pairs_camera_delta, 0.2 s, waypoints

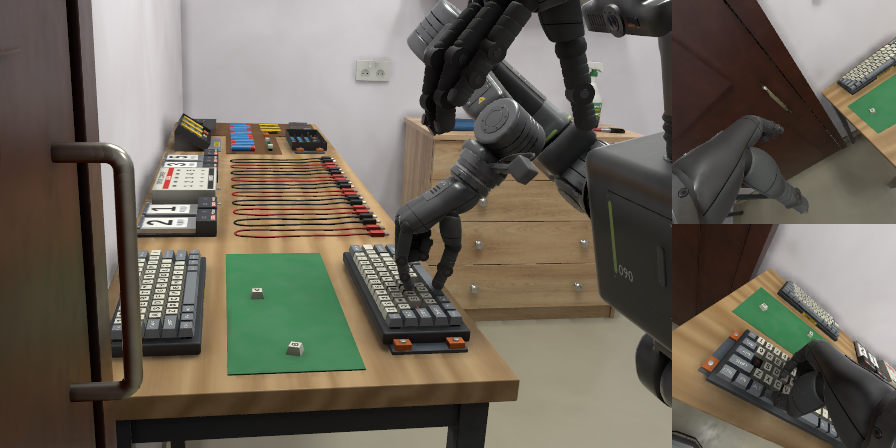R 116 74 939, -3 96 29, -99 0 -13, 13, tips 15 27 124, 15 66 126, 7 44 70, -10 41 62, -22 39 58. L 130 -81 521, -4 96 29, 99 -1 17, 96, tips 15 12 123, 21 -106 124, 4 -106 125, -13 -107 122, -28 -104 102. Base. Camera 387, 4 -96 -29

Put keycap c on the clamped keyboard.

R: position x=+3 y=-3 z=+1 rotation rx=+0.0 ry=+0.3 rz=-1.1 grip=+3 thumb thumb_x=+0 thumb_y=-3 thumb_z=+0 index index_x=+0 index_y=+0 index_z=-1 middle middle_x=+0 middle_y=+0 middle_z=+2 ring ring_x=+0 ring_y=+0 ring_z=+2 little little_x=+0 little_y=+0 little_z=+2 | L: position x=+0 y=+0 z=+0 rotation rx=-0.1 ry=+0.0 rz=+0.0 | base forward=+0 left=+0 turn_left=+0.0
